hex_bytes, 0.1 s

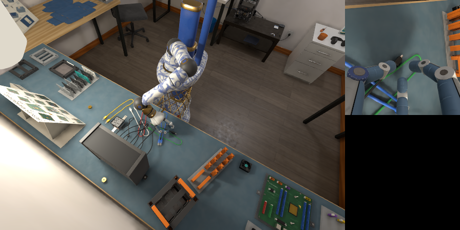R 42 901 453, 69 68 -24, 4 -37 -93, 25, tips 0 -21 146, 18 10 146, -18 10 147. Base. Camera 953, 6 85 52, 100 -7 0

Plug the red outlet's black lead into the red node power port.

81180281E800800800D1C800800800800800800800800800800800800
